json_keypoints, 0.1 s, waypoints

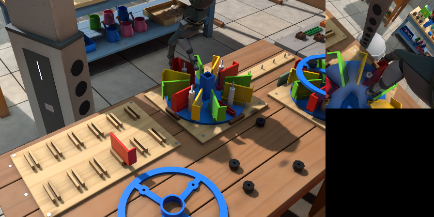R 24 -490 76, -14 -35 -93, 20 91 -37, 87, tips 15 -5 125, 21 97 126, 4 96 126. Base. Camera -815 -936 680, 65 41 -64, 53 -85 0
{"arm": {"points": [41.7, -448.5, 186.7, 13.4, -538.8, 95.5, 35.3, -441.9, 55.6], "thumb": [15.0, -5.1, 124.6], "index": [20.8, 97.4, 126.2], "middle": [4.3, 96.4, 126.0]}, "base": [0.0, 0.0, 0.000]}

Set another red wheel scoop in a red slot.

{"arm": {"points": [41.3, -466.9, 182.1, 14.5, -540.3, 79.9, 33.4, -453.1, 54.4], "thumb": [15.4, 11.1, 126.7], "index": [19.9, 81.4, 128.0], "middle": [4.8, 92.4, 126.1]}, "base": [0.4, 0.0, 0.001]}
